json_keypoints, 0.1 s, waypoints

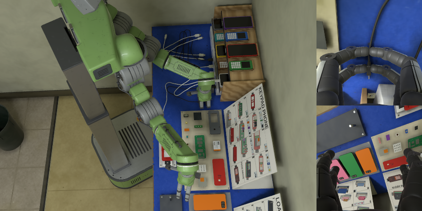R 99 -601 1006, 0 0 -100, 70 71 0, 126, tips 18 -74 147, 18 74 147, -18 74 147, -18 -74 147. L 420 -215 799, 1 5 -100, 35 94 5, 0, tips 18 6 130, 18 -7 130, -18 -10 130, -18 10 130. Base. Camera -124 -968 2527, 17 44 -88, 88 -47 -6
{"right": {"points": [98.7, -601.1, 1126.2, 47.4, -653.2, 1006.3, 150.0, -549.3, 1006.1], "thumb": [18.4, -73.9, 146.7], "index": [18.4, 73.7, 146.7], "middle": [-18.4, 73.7, 146.7], "ring": [-18.4, -73.7, 146.7]}, "left": {"points": [418.0, -221.1, 918.9, 423.2, -206.0, 799.6, 416.3, -224.8, 798.6], "thumb": [18.4, 6.4, 130.0], "index": [18.4, -7.1, 130.2], "middle": [-18.4, -10.3, 129.6], "ring": [-18.4, 10.1, 129.7]}, "base": [0.0, 0.0, 0.000]}

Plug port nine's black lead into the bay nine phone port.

{"right": {"points": [98.3, -600.9, 1126.3, 47.8, -653.8, 1006.4, 149.1, -548.5, 1006.3], "index": [18.4, 73.6, 146.7], "middle": [-18.4, 73.6, 146.7], "ring": [-18.4, -73.6, 146.7]}, "left": {"points": [409.2, -224.4, 937.9, 414.4, -209.6, 818.5, 407.4, -228.3, 817.6], "thumb": [18.4, -0.4, 125.9], "index": [18.4, 3.8, 123.5], "middle": [-18.4, -0.6, 124.2], "ring": [-18.4, 0.4, 124.2]}, "base": [-0.3, 0.0, 0.000]}
